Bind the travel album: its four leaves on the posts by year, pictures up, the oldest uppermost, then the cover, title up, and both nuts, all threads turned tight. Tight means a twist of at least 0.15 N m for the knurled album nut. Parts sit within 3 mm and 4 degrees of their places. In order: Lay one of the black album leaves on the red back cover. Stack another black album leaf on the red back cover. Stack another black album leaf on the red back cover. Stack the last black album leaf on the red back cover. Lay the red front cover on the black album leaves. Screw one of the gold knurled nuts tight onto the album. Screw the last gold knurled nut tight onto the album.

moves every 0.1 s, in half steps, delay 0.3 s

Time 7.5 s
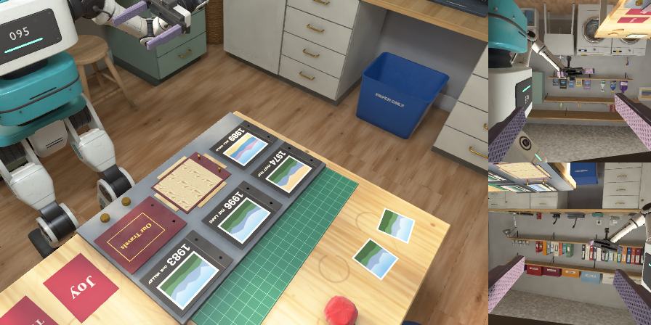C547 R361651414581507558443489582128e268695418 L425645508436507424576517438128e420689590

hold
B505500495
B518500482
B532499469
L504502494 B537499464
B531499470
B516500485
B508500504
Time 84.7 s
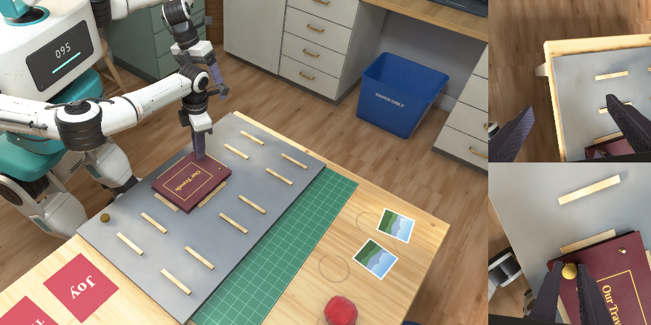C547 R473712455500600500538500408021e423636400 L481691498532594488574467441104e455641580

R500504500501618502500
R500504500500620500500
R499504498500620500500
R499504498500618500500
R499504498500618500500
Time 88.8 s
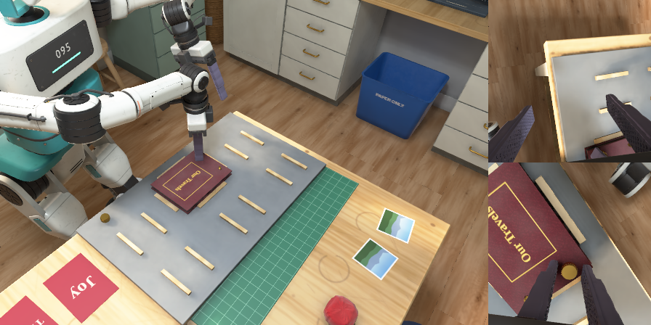C547 R473712455500600500476500597034e423632401 L481691498532594488574467441104e455641580

R500500500500382500500
R500500500499382498500
R501500502500380500500
R501502502500380500500
R501502502500382500500
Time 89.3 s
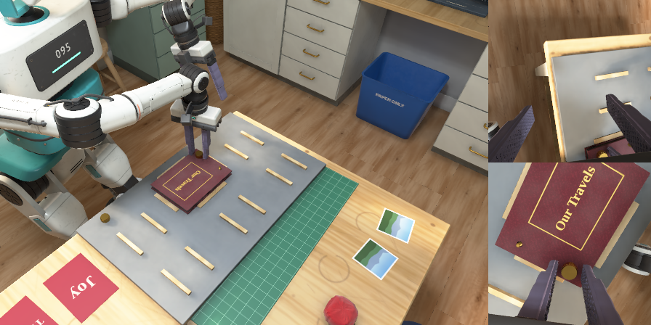C547 R473712455500600500402500522034e423634400 L481691498532594488574467441104e455641580

R500500500500382500500
R500500500500380500500
R500500500500380500500
R500500500500382500500
R500500500500382500500
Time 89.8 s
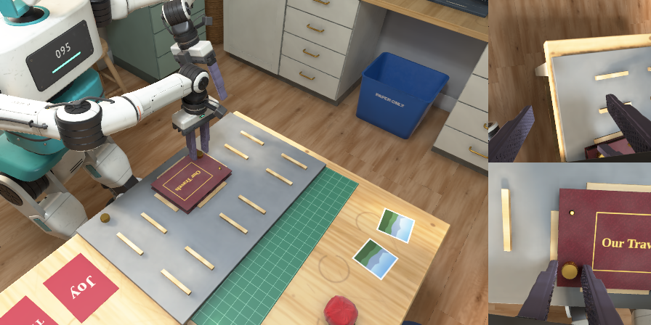C547 R473712455500600500438500421034e423636400 L481691498532594488574467441104e455641580

R500500500500382500500
R501500502499390498466
R501500502499430498500
R500500500500474500500
hold
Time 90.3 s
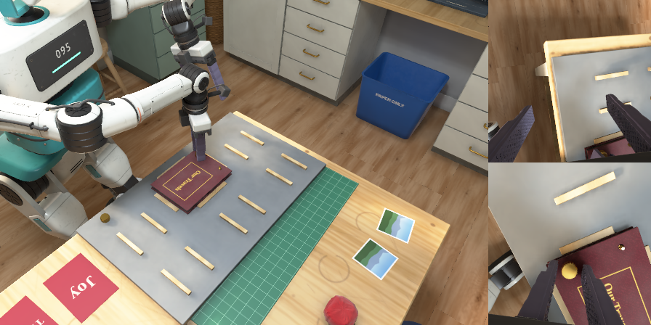C547 R473712455500600500543501410034e423637400 L481691498532594488574467441104e455641580

hold
hold
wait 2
R500500500500550500500
R500502500500600500500
R500502500500618500500
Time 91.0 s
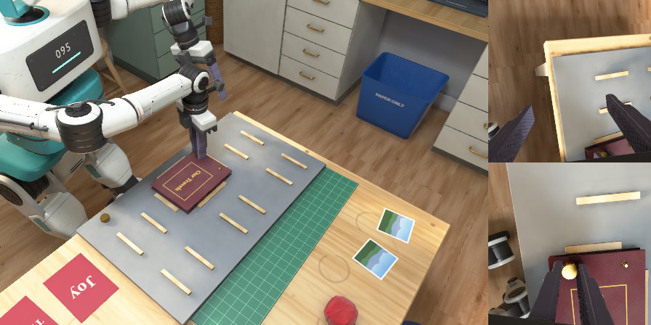C547 R473712455500600500561500420021e423637400 L481691498532594488574467441104e455641580

R500502500500618500500e502494504
R500504500500618500500
R500502500500618500500
R499502498501620502500
R499504498501620502500
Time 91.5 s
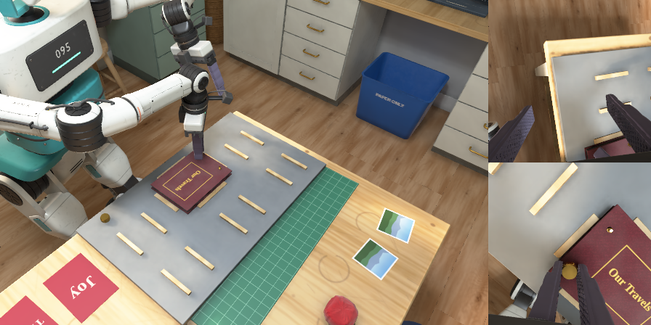C547 R473712455500600500495500400021e423636400 L481691498532594488574467441104e455641580

R499504498500620500500
R500504500500618500500e501492502
R500504500500618500500
R500504500500620500500
R500504500500620500500
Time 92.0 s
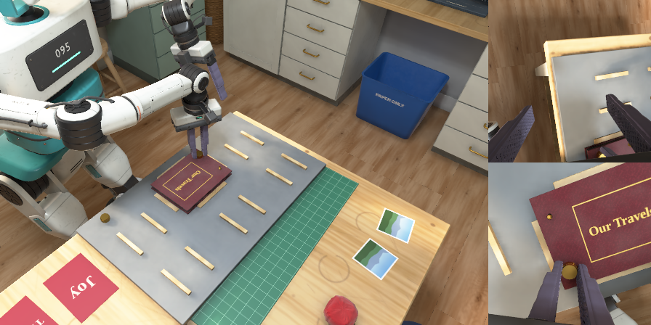C547 R473712455500600500404500471021e423635400 L480691498532594488574467441104e455641580

R500502500500618500500
R500502500500618500500
R500504500500620500500
R500504500500620500500e500488504
R500504500500620500500
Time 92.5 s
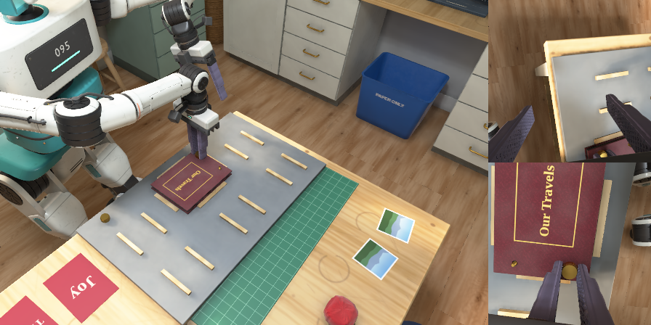C547 R473712455500600500432500573021e423634400 L480691498532594488574467441104e455640580

R500502500500620500500
R500502500500618500500
R500502500500618500500
R500504500500620500500
R500504500500620500500
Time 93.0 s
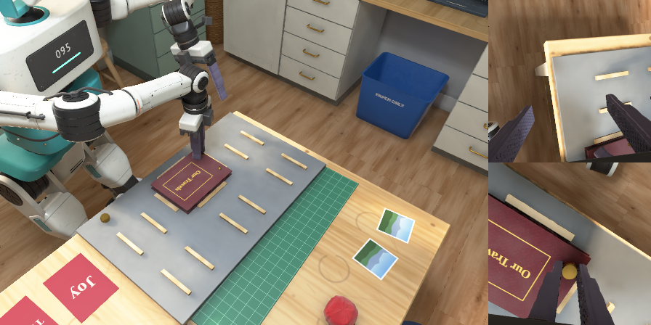C547 R473712455500600500526500597021e423631401 L480691498532594488574467441104e455641580

R500504500502618499500
R500504500502618499500
R500504500500612500513
R500502500500570500500
R500502500500524500500
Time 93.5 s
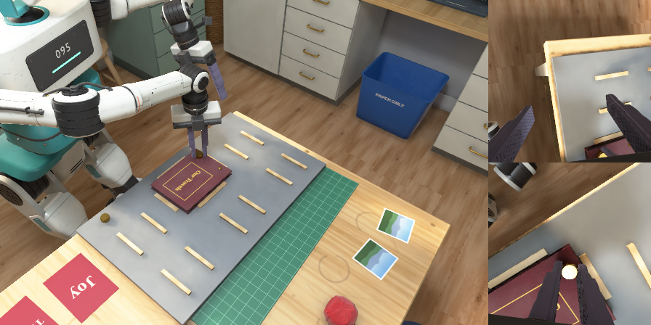C547 R473712455500600500598500519021e423629402 L481691498532594488574467441104e455641580

hold
hold
R500500500500500500500
hold
hold
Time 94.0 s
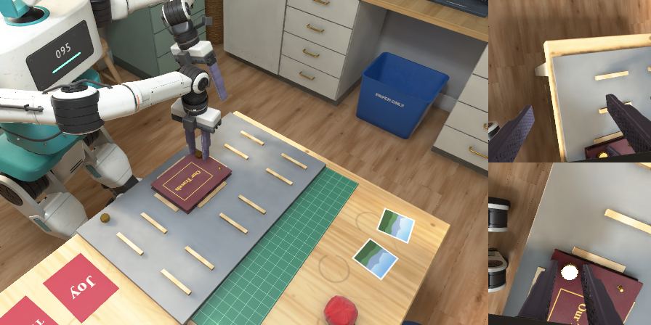C547 R473713455500600500590500456034e423628402 L481691498532594488574467441104e455641580

R500498500500450500500
R500498500500400500500
R500498500500382500500
R500498500500382500500
R497498499500382500500
R499500498500380500500
R500500500500380500500
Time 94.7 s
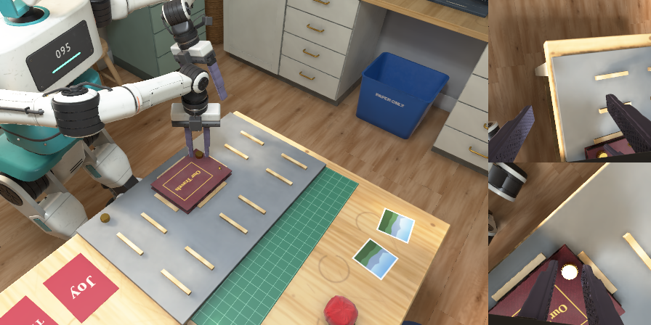C547 R473712455500600500599500513034e423629402 L481691498532594488574467441104e455641580

R500500500500382500500
R500500500499382498500
R502500499502380499500
R500500500500380500500
R501500497500382500500
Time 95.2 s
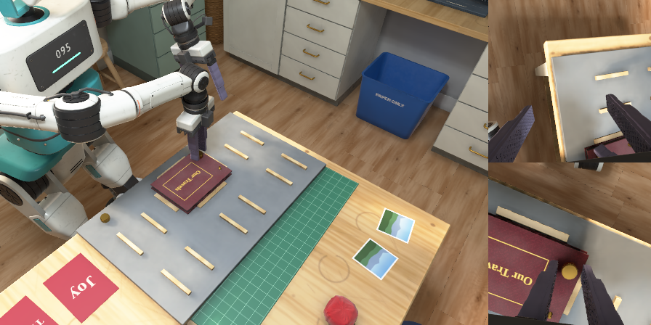C547 R473712455500600500532500595034e423632401 L481691498532594488574467441104e455641580

R500500500500382500500
R500500500500380500500
R500500500500380500500
R502500499500382500500
R502500499500382500500
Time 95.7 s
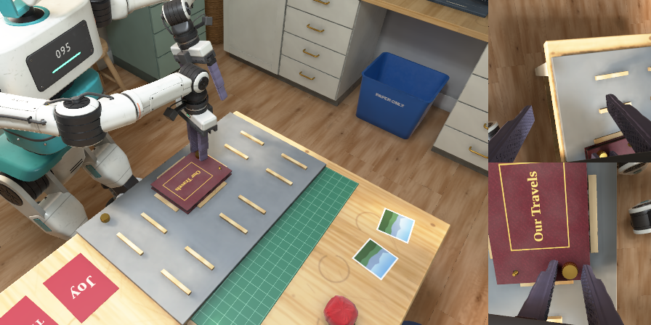C547 R473712455500600500429500570034e423634400 L481691498532594488574467441104e455641580

R500500500500380500500
R500500500500380500500
R500500500500382500500
R501502502500382500500
R501502502500380500500
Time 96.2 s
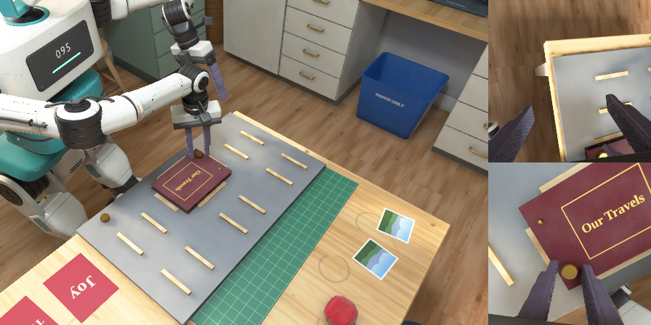C547 R473712455500600500406500466034e423635400 L481691498532594488574467441104e455641580

R500500500500380500500
R500498500500382500500
R498500501500382500500
R499500503500388500466
R500500500500430500500
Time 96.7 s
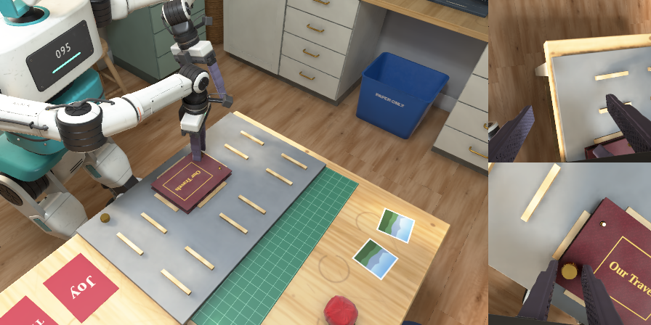C547 R473712455500600500490500401034e423637400 L481691498532594488574467441104e455641580

R500500500499476498500
hold
R500500500500500500500
hold
hold
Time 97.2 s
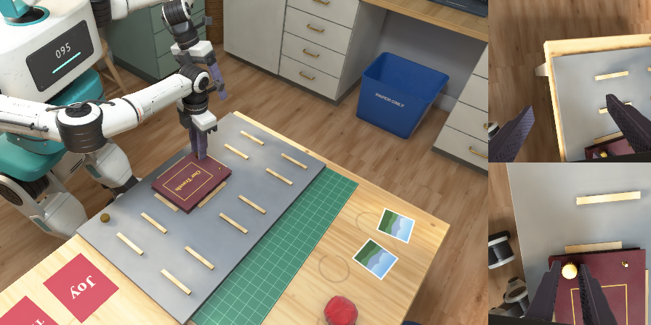C547 R473712455500600500561500421022e423637400 L481691498532594488574467441104e455641580

hold
R500502500500546500500
R500502500500594500500
R500504500500610500500
R500506500500612500500e502494504
R500506500500612500500
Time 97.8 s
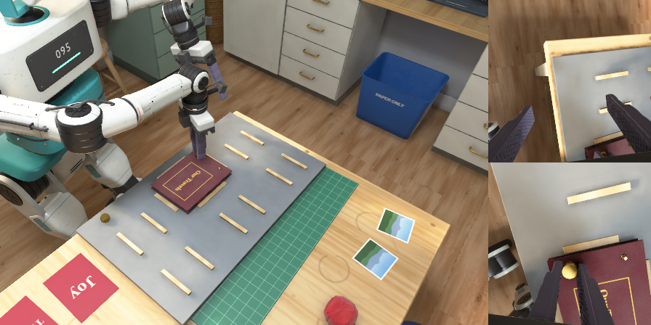C547 R473712455500600500550500413022e423637400 L481691498532594488574467441104e455641580

R500506500501612502500
R499506498501612502500
R499506498500612500500
R499506498500612500500
R499506498500612500500
